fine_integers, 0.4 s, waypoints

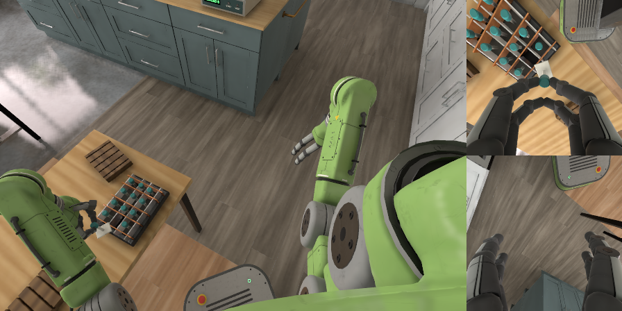R 384 -414 973, 0 0 -100, 19 98 0, 126, tips 18 -74 147, 18 74 147, -18 74 147, -18 -74 147. L 410 331 915, -1 0 -100, -100 9 1, 12, tips 19 14 147, 18 -14 147, -18 -6 143, -18 5 143. Base. Camera 98 -23 1592, 51 -17 -84, -32 -95 0
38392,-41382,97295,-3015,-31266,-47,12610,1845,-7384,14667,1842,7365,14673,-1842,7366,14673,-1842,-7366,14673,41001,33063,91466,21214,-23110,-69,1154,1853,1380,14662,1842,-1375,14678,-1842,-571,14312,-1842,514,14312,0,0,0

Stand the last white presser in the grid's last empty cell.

38427,-41356,97293,-3014,-31269,-51,12610,1845,-7381,14669,1842,7362,14675,-1842,7362,14675,-1842,-7362,14675,44002,30846,90875,25326,-18609,31,0,1853,-120,13962,1842,824,13680,-1842,429,13812,-1842,-486,13813,-5,-10,-2
